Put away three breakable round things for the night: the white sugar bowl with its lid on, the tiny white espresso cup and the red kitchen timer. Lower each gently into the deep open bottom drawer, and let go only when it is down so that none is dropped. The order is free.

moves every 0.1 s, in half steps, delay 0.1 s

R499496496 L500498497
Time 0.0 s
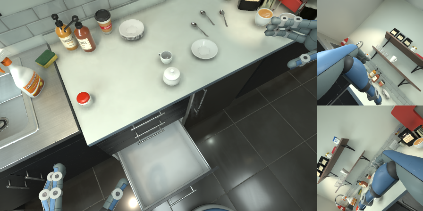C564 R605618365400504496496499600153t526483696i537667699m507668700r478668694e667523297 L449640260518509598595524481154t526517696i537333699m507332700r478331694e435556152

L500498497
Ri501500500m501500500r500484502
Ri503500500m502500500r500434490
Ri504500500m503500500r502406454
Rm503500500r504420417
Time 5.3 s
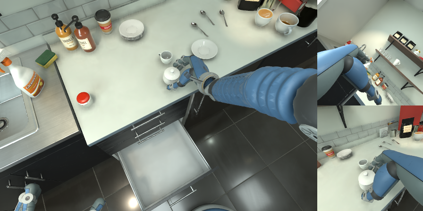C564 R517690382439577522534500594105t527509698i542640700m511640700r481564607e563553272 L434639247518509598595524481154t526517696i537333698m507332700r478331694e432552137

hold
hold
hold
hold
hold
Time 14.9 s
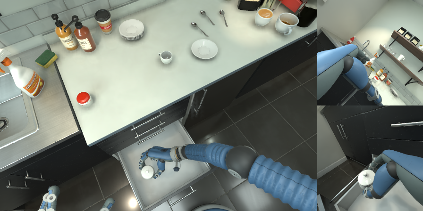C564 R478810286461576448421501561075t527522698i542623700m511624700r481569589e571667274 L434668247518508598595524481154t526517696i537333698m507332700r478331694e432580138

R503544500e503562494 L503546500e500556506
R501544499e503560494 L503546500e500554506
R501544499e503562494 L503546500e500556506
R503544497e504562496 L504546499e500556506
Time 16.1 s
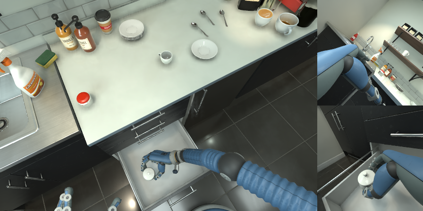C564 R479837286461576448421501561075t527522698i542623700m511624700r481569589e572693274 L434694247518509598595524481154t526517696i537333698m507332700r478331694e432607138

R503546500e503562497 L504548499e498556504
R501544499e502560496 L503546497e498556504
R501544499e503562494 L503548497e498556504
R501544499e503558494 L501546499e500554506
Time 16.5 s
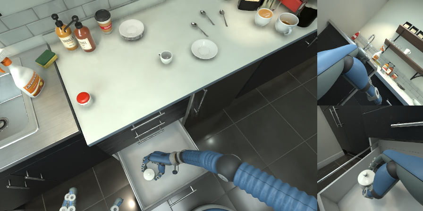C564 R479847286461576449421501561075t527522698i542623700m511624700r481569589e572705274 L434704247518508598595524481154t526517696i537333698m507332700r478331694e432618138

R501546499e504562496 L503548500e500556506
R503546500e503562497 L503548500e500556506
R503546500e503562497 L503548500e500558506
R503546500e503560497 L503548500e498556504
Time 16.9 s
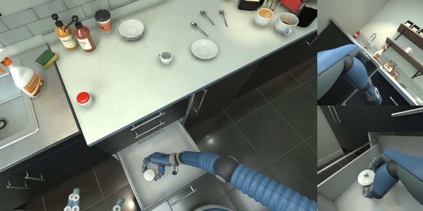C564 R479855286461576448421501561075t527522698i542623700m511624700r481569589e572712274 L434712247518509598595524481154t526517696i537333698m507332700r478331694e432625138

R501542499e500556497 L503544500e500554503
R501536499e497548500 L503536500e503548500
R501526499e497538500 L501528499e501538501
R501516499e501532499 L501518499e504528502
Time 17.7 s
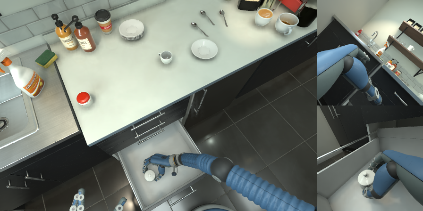C564 R479866286461576449421500561075t527522698i542623700m511624700r481569589e571722275 L434724247518509598595524481154t526517696i537333698m507332700r478331694e433636138

L503498500
hold
R501496499
R501498499
R501502499
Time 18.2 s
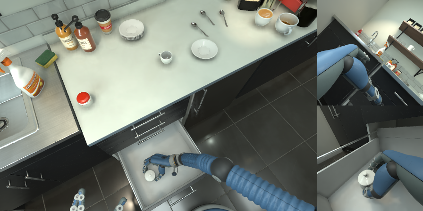C564 R479867286461576449421501561075t527523698i542623700m511624700r481569589e571723275 L434724247518509598595524481154t526517696i537333698m507332700r478331694e433636138

R501506499
R501506499
R501506501
R503506500
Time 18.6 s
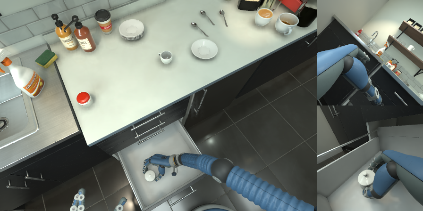C564 R479868286461576448421501561075t527523698i542623700m511624700r481569589e571725274 L434724247518509598595524481154t526517696i537333698m507332700r478331694e433636138

R503508500
R501494499
R503492497
hold
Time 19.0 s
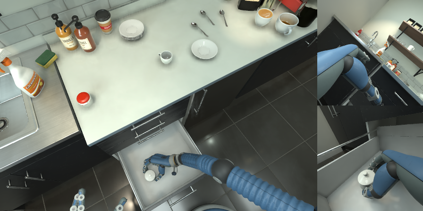C564 R479868287461576448421501561075t527523698i542624700m511624700r481569589e572725274 L434724247518509598595524481154t526517696i537333698m507332700r478331694e433637138

hold
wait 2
R501496499t500514498i499493499m500493498
Rt500504500i500498500m500498500
Rt500499500i500501500m500501500
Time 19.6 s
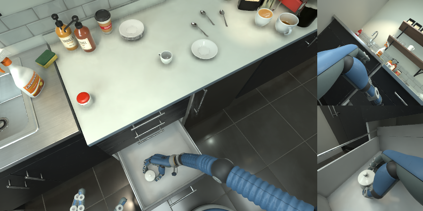C564 R479868286461576449421501561076t527522698i542624700m511624700r481569589e572725274 L434724247518509598595524481154t526517696i537333698m507332700r478331694e433637138

Rt500498500i500503500m500502500
Rt500497500i500504500m500504500
Rt500496500i500505500m500505500r500500501
Rt500492500i500509500m500510500r500498507
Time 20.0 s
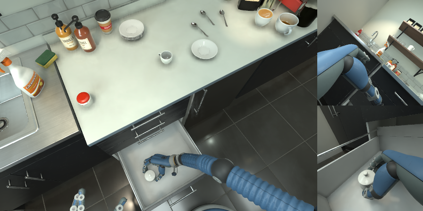C564 R479868286461576449421501561084t527519698i542628700m511628700r481569590e572725274 L434724247518509598595524481154t526517696i537333698m507332700r478331694e433637138

Rt500495500i500507500m500507500r500495510
Rt500498500r500497512
Rr500499509
Rr500500506
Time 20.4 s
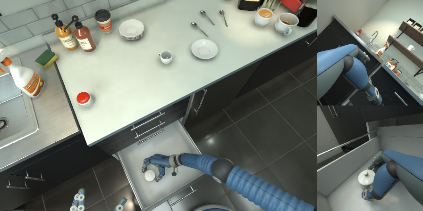C564 R479868286461576449421501561095t527514698i542635700m511635700r481565603e572725274 L434724247518509598595524481154t526517696i537333698m507332700r478331694e433637138

Rr500500503
Rr500500502
hold
hold
hold
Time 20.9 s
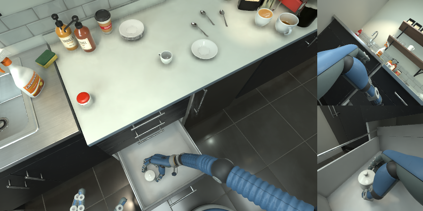C564 R479869286461576449421501561094t527514698i542635700m511635700r481565606e572725274 L434724247518509598595524481154t526517696i537333698m507332700r478331694e433637138

hold
hold
R500494497
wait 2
R501496499
hold
Rt500499500i500502500m500501500
R501486499t500497500i500504500m500504500
R501470499
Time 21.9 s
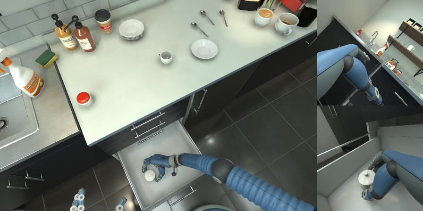C564 R478868286461576449421501561095t527514698i542635700m511635700r481565606e572725274 L434724247518509598595524481154t526517696i537333698m507332700r478331694e433637138

R501444499
R501418499
R501394499
R500374500
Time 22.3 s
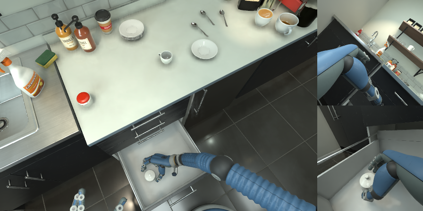C564 R479861286460577450421500562101t527512698i542638700m511639700r481565606e568715277 L434724247518509598595524481154t526517696i537333698m507332700r478331694e433637138

R500362497
R500358497497498500500m500499500
R499358496t500504500i500496500m500495500
R499358496494498500500
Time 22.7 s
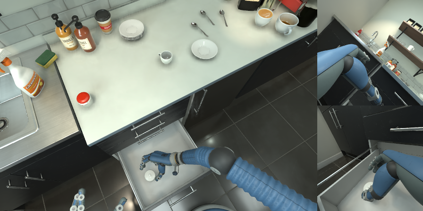C564 R478839287459577451422499563101t527512698i542638700m511639700r481565606e562690280 L434724247518508598595524481154t526517696i537333698m507332700r478331694e433637138

R496358496494500500500i500496500m500495500e509374513
R496358496493500501500t500503500i500496500m500495500e523378519
R496358496494502503500t499503500i500496500e526382514
R496358496494502503500i500496500
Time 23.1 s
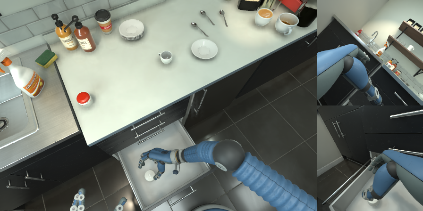C564 R478814286458577452424499565092t527516698i542634700m511633700r481565606e562665281 L434724247518508598595524481154t526517696i537333698m507332700r478331694e433637138

R496358496494504503500t500503500
R496360496494504503500m500497499
R495360494494504503500t501508499i499496499m500495498r500500496e528390480
R496360496496506501500t500501500i500498500m500498500r500499500
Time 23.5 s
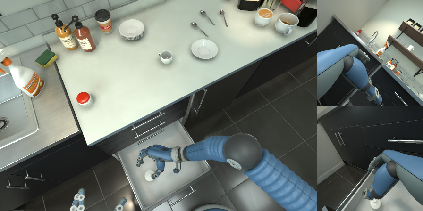C564 R477790286455576453427499568085t526519698i542630700m511630700r481565606e566643278 L434724247518508598595524481154t526517696i537333698m507332700r478331694e433637138

R495358494496506501500i500501500m500502501r500500501
R495358494494508503500i500502500
R493358495494508503500e546402471
R494360497496508504500
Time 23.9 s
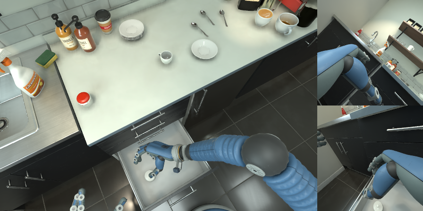C564 R476763286451575454431500573083t527520698i542629700m511629700r481565606e573617269 L434724247518508598595524481154t526517696i537333698m507332700r478331694e433637138

R493360495497508503500
R495360494497508503500
R495358494496508504500e564418469
R496358496496508504500
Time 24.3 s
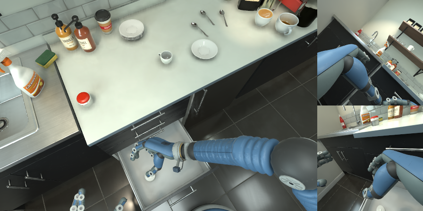C564 R474742285448574457436500577083t527520698i541629700m511630700r481565606e580603262 L434724247518508598595524481154t526517696i537333698m507332700r478331694e433637138

R494358497496510504500
R494360497497510503500
R494360497497510503500
R491360502498510504500e574450483
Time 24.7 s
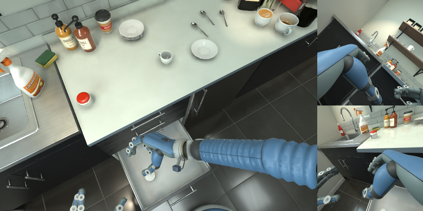C564 R473714285443572460442500582083t527520698i541629699m511630700r481565606e596585252 L434724247518508598595524481154t526517696i537333698m507332700r478331694e433637138

R485362511498512504500e567460490
R476368525498514504500e555472498
R467380541497518506500e538486509
R456392562497520506500e514500515
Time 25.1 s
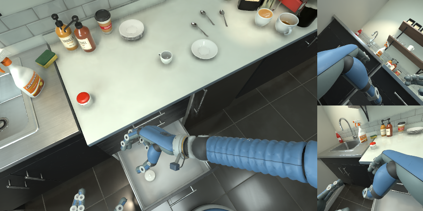C564 R469691288439571464449500586083t527520698i541629699m511630700r481565606e607578248 L434724247518508598595524481154t526517696i537333698m507332700r478331694e433637138

R447414579497522506500e485514516
R438432592500524506500e460524515
R435456601500524506500e436536513
R432476603501524507500
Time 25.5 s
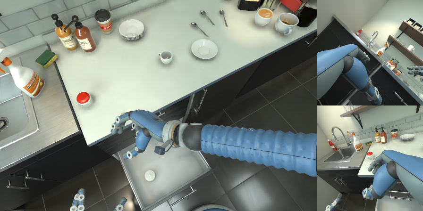C564 R459676302434569472462501592083t527520698i541630699m511630700r481565606e605580252 L434724247518509598595524481154t526517696i537333698m507332700r478331694e433637138

R430488608501526507500
R429496609501526507500
R429498609501526507500
R430500608502526509500
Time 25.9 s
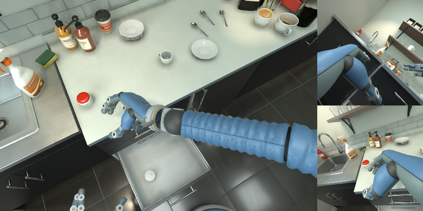C564 R448674320430568479473502596083t527520698i541630699m511630700r481565606e596587256 L434724247517509598595524481154t526517696i537333698m507332700r478331694e433636138

R430500608504526507500
R431500605504526507500
R437500594504524507500e409600519
R446500580505522506500
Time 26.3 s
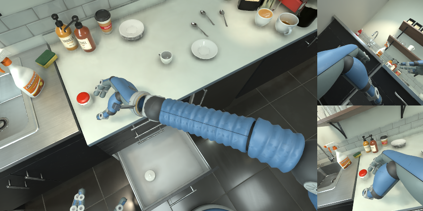C564 R435674340426566489487502599083t527520698i541630699m511630700r481565606e582600261 L434724247517509598595524481154t526517696i537333698m507332700r478331694e433636138

R459500562505518506500
R468498545504514504500
R481500526
R492500512
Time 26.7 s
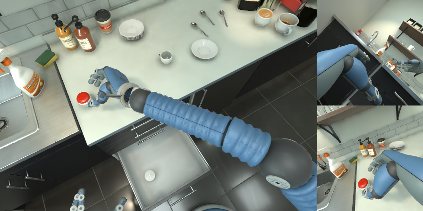C564 R426674354424565497498501600083t527520698i541630699m511630700r481565606e572614265 L434724247517509598595524481154t526517696i537333698m507332700r478331694e433636138

hold
hold
hold
R501500499t500501499i500499500m500498499
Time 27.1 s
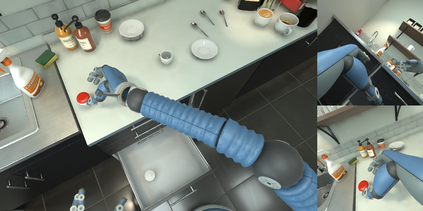C564 R425674355424565499499500600083t527520698i541630699m511630700r481565606e570615264 L434724247518509598595524481154t526517696i537333698m507332700r478331694e433636138

R496508498t500503499
R486518497t500508499i500497500m500496499r500500497
R471536495501500501500t500502500i500499500m500499500r501500500
R462550494t500506500i500496500m500497500r500500497
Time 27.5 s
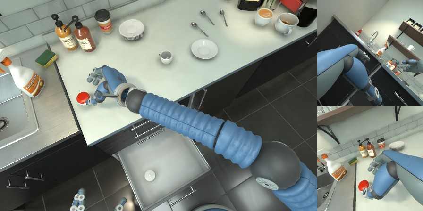C564 R423676355424565499499500600076t527525697i541628700m511627699r481565605e568618264 L434724247518509598595524481154t526517696i537333698m507332700r478331694e433636138

R458558493t500497500i500499500m500501500r500500502
R462554494
R469546496i500501500
R476540498
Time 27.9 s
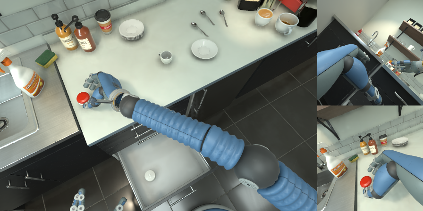C564 R416685354424565499499500600076t527524697i541626700m511627699r482565606e563627265 L434724247518509598595524481154t526517696i537333698m507332700r478331694e433636138

R485532498
R490522498500502503500
R497510497
R502502496
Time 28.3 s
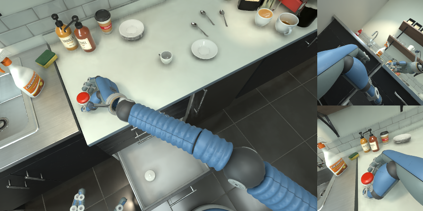C564 R411692354423564499499500600078t527523697i541627700m511627699r482565607e559636265 L434724247518509598595524481154t526517696i537333698m507332700r478331694e433636138

hold
R504498496
hold
hold
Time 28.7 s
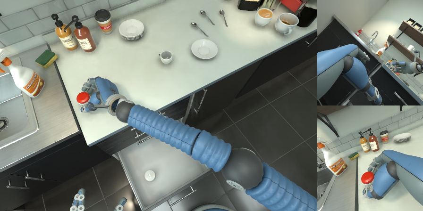C564 R411693354423564500500500600078t527523697i541627700m511627699r482565607e558636265 L434724247518509598595524481154t526517696i537333698m507332700r478331694e433636138

hold
hold
R507496496
hold
R507496496
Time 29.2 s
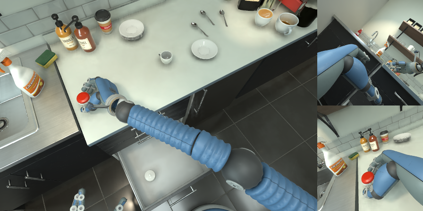C564 R411693354423564500500500600078t527523697i541627700m511627699r482565607e558636265 L434724247518509598595524481154t526517696i537333698m507332700r478331694e433636138

hold
hold
Rt500505500i500495500m500496500
hold
Rt500505500i500495500m500496500
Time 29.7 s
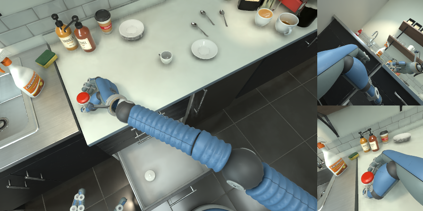C564 R411693354423564500500500600077t527523697i541626700m511627699r482565607e558636264 L434724247518509598595524481154t526517696i537333698m507332700r478331694e433636138

Rt500504500i500495500m501496500
Ri500495500m501496500
Rt500503500i500496500m500496500
Rt500503500i500496500m500496500
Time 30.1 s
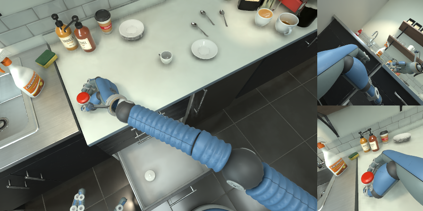C564 R411693354423564500500500600065t527529697i541619700m511621699r482565607e558636265 L434724247518509598595524481154t526517696i537333698m507332700r478331694e433636138

Rt500503500i500496500m500496500
Rt500503500i500496500m500496500
Rt500498500i500501500m500496500
Rm500496500
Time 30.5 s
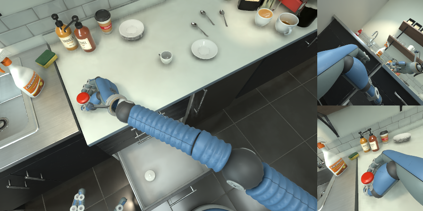C564 R411693354423564500500500600058t527531698i542615700m511616699r482565607e558636265 L434724247518509598595524481154t526517696i537333698m507332700r478331694e433636138

Rm500496500
Rt500501500i500499500m500501500
Rt500508500i500496500m500499500r500500498
Rt500514499i500493499m500496499r500500495
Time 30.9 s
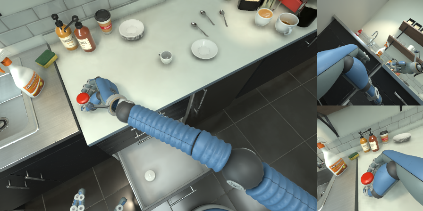C564 R411693354423564500500500600059t527529698i541616700m511613699r482565607e558636265 L434724247518509598595524481154t526517696i537333698m507332700r478331694e433636138

Rt501516498i499493499m500493498
R507492496i499493499r500500495
R507484493t501516498i499490499m499491498r500500495
R509470492
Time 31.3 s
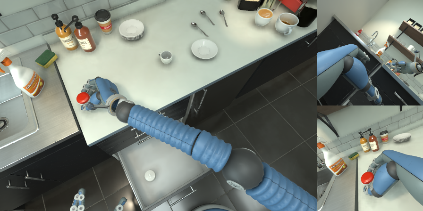C564 R411693354423564500500500600055t527533698i541614700m511613699r482565600e559635264 L434724247518509598595524481154t526517696i537333698m507332700r478331694e433636138

R509452486t501516497r500501496
R514440479i499492498r500501496
R520434471
R521440467r500501496
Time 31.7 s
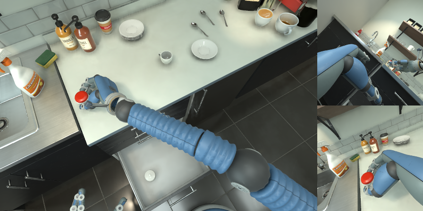C564 R413684351423564500500500600054t527532698i541614700m511612699r482566595e560628262 L434724247518509598595524481154t526517696i537333698m507332700r478331694e433636138

R520452471
R515470478r500501497
Rr500502498
hold
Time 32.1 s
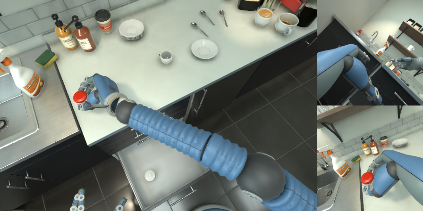C564 R415678348423564500500499600054t527532698i541614700m511612699r482567591e562621258 L434724247518509598595524481154t526517696i537333698m507332700r478331694e433637138

hold
hold
hold
R513494488500496500500
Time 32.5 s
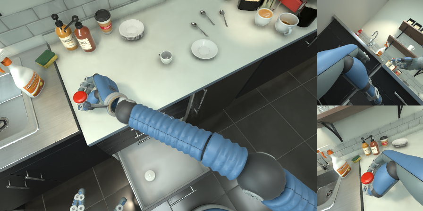C564 R415678347423564500500500600054t527532698i541614700m511612699r481569590e563621258 L434724247518509598595524481154t526517696i537333698m507332700r478331694e433636138

R524494478500492500500
R538494462500486500500e532462508
R552494447500482500500e546446509
R568496429500476500500e565432514
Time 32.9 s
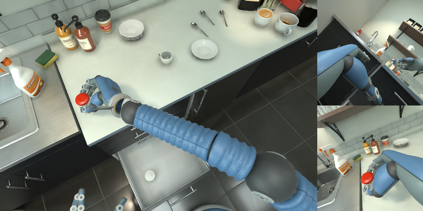C564 R420678342423564495493499600054t527533698i541614700m511612699r481569590e568612257 L434724247518508598595524481154t526517696i537333698m507332700r478331694e433636138

R580496416499470499500
R587496403499466499500
R589496396497464497500
R589498393499462496500
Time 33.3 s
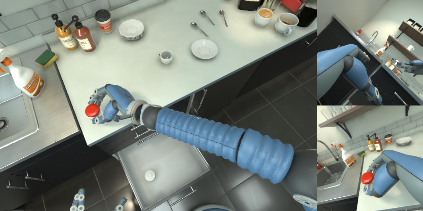C564 R433677329424563484479498598054t527532698i541614700m511612699r481569590e579599255 L434724247518508598595524481154t526517696i537333698m507332700r478331694e433637138

R588500395497460497500
R588500395497460497500
R589506396497460497500
R589516396497462497500
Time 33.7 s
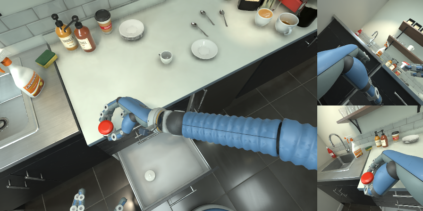C564 R451678309430564468457498590054t527532698i541614700m511612699r481569590e603587263 L434724247518508598595524481154t526517696i537333698m507332700r478331694e433637138

R589532402497464497500
R586556410496468498500e580528587
R581578423496474498500e547528566
R571600438494482497500e505526541
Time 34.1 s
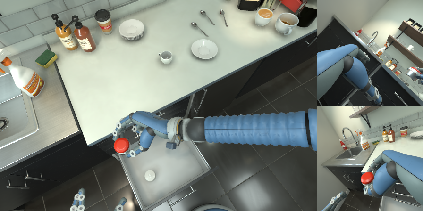C564 R465684295436564458443497582054t527532698i541614700m511612699r481569590e614586269 L434724247518509598595524481154t526517696i537333698m507332700r478331694e433637138

R561616454
R548628472
R540632488497500497500
R533636500499506499500e409554508
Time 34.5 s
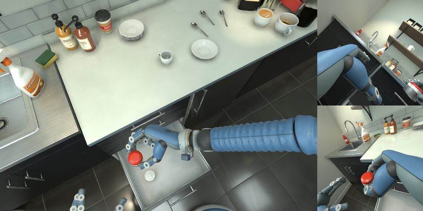C564 R475705287438564454439499579054t527532698i541614700m511612699r481569590e611587269 L434724247518509598595524481154t526517696i537333698m507332700r478331694e433637138

R529634508499510499500e401560504
R528634510500510497500e401570507
R526632511500510497500
R528632510500512497500
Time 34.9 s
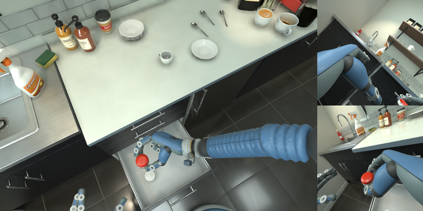C564 R479729289436563456443499582054t527532698i541614700m511612699r481569590e595597270 L434724247518509598595524481154t526517696i537333698m507332700r478331694e433637138

R527632508500512497500
R525632510500512497500e421602524
R525632510500512497500e425610525
R526634511501512499500e432616527
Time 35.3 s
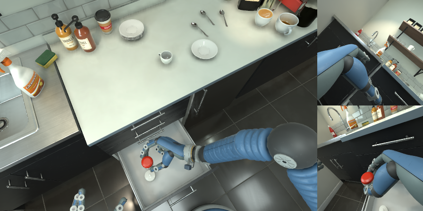C564 R484756291434564461449500586054t527532698i541614700m511612699r481569590e579616276 L434724247517509598595524481154t526517696i537333698m507332700r478331694e433636138

R526632511501512499500e442622529 L503496500
R523632514501512499500e452624528
R519632515500510497500e459630527
R513632520501510499500e466634526
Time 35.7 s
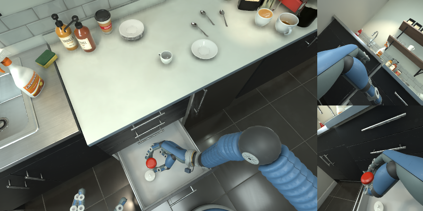C564 R488780294431564465455500589054t527532698i541614700m511612699r481569590e571638281 L434724247518509598595524481154t526517696i537333698m507332700r478331694e433636138

R509630524500510500500e474636524
R504630531501510499500e481636520
R500626538501508499500e489634518
R493626542501508499500e495632513
